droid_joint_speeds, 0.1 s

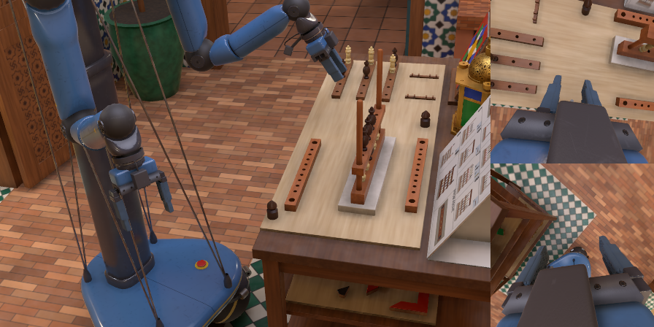R joints 23 -4 127 0 -106 0, 417 -358 968, 27 -11 -96, -39 -92 0, 94. L joints 23 3 121 4 -92 -6, 505 382 998, 51 14 -85, 28 -96 0, 39. Torso joints 741. Base. Camera 1334 -1189 1890, -50 66 -55, 83 56 -8

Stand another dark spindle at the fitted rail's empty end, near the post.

[0.00, 0.00, 0.00, 0.00, 0.00, 0.00, 0.00, 0.69, -0.06, -0.09, 0.35, 0.07, -0.59, 0.58, 0.000, 0.000, 0.000, 0.00]
